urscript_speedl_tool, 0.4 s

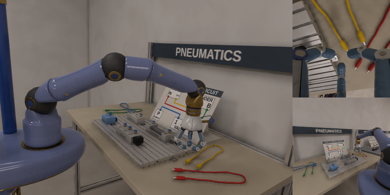R 201 399 814, 0 100 0, -21 0 -98, 28, tips 0 -22 133, 19 11 133, -19 11 133. Base. Camera 461, 1 23 97, 100 -6 0

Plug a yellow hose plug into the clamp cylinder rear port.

speedl(in_tool([-0.003, 0.000, 0.017, 0.00, 0.00, 0.00]), a=5)
rq_move(205)
set_thumb([0.000, 0.000, 0.000])
set_index([0.000, 0.000, 0.000])
set_middle([0.000, 0.000, 0.000])
set_base([0.000, 0.000, 0.000])
